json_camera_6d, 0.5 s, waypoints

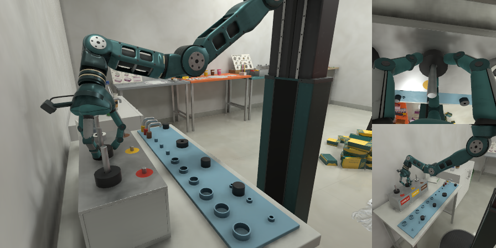R -217 59 545, 2 95 32, -3 -32 95, 43, tips 0 -30 152, 24 14 151, -28 16 152. Base. Camera 376, -4 -95 -31
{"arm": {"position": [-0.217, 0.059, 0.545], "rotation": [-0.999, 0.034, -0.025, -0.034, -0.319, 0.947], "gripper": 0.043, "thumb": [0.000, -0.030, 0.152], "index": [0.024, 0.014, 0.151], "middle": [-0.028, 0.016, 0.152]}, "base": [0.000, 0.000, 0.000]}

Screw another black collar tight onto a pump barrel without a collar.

{"arm": {"position": [-0.217, 0.061, 0.545], "rotation": [-0.999, 0.032, -0.027, -0.036, -0.317, 0.948], "gripper": 0.052, "thumb": [0.000, -0.035, 0.152], "index": [0.029, 0.017, 0.152], "middle": [-0.032, 0.019, 0.153]}, "base": [0.000, 0.000, 0.000]}
